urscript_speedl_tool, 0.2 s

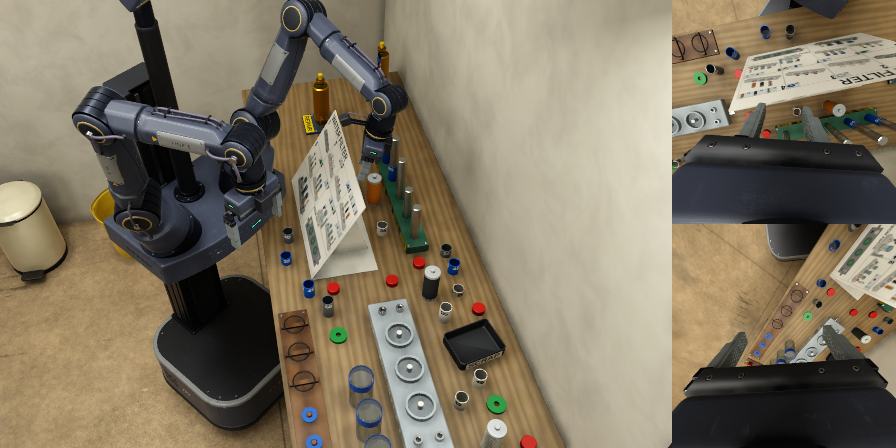R -186 982 916, 0 100 0, 65 0 76, 110. L 50 1104 1232, -27 96 3, 10 0 100, 52. Base. Camera 1416, -1 73 68, 100 2 0

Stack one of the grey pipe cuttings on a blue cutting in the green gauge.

speedl(in_tool([0.000, 0.000, 0.000, 0.00, 0.00, 0.00]), a=5) # right
rq_move(0) # right
speedl(in_tool([0.059, -0.225, 0.020, -0.07, -0.25, 0.20]), a=5) # left
rq_move(135) # left
set_base([0.000, 0.000, 0.00])
